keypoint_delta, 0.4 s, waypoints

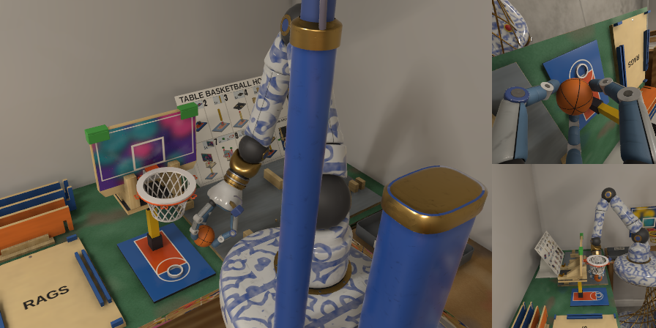R -94 761 887, -48 81 -34, -87 -38 32, 49, tips 0 -32 146, 29 17 146, -28 16 146. Base. Camera 1657, 1 53 85, 100 -1 0

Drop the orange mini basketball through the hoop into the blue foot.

R441540468467478486500493495t500511497i486493496m514492495 B500500500
